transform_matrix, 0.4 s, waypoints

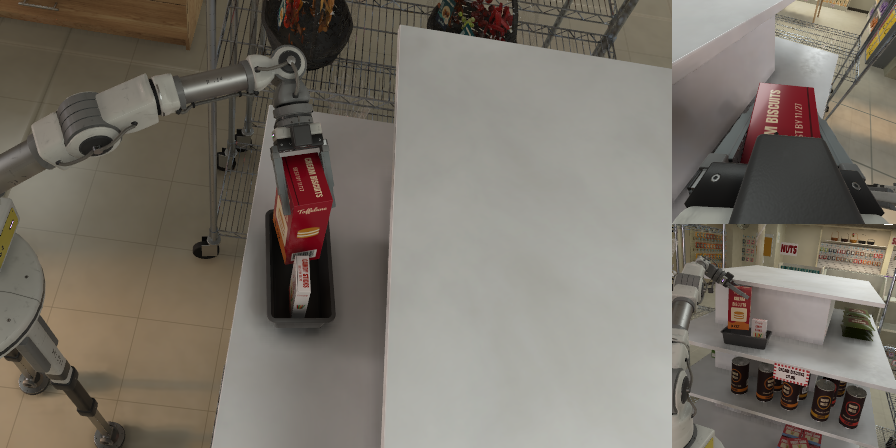R 680 88 1392, 30 -81 -50, -94 -34 0, 69. Camera 637 -594 2410, 8 54 -84, 99 8 14
matrix: 0.169 -0.939 0.299 0.680 -0.467 -0.344 -0.815 0.088 0.868 -0.002 -0.497 1.392; gripper: 0.069

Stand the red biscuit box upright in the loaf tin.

matrix: 0.155 -0.952 0.265 0.681 -0.480 -0.307 -0.822 0.085 0.864 0.000 -0.504 1.365; gripper: 0.058
